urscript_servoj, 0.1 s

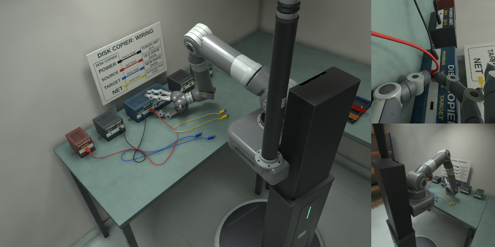R joints -17 67 -19 106 -24 -99 62, 661 233 53, 46 84 -28, 33 13 93, 4, tips 0 -16 176, 30 103 173, 0 12 178, -30 95 176. Torso joints 840. Base. Camera -544 704 1082, 66 -35 -67, -53 -84 -9
servoj([-0.2971, 1.1622, -0.3300, 1.8451, -0.4207, -1.7307, 1.0735])
rq_move(248)
set_thumb([0.000, -0.016, 0.176])
set_index([0.030, 0.103, 0.173])
set_middle([0.000, 0.012, 0.178])
set_ring([-0.030, 0.095, 0.176])
set_torso([0.840])
set_base([0.000, 0.000, 0.0000])

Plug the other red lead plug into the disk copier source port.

servoj([-0.3302, 1.1551, -0.3633, 1.8412, -0.4422, -1.6895, 1.0635])
rq_move(255)
set_thumb([0.000, -0.007, 0.172])
set_index([0.030, 0.108, 0.170])
set_middle([0.000, -0.003, 0.172])
set_base([0.000, 0.000, 0.0002])
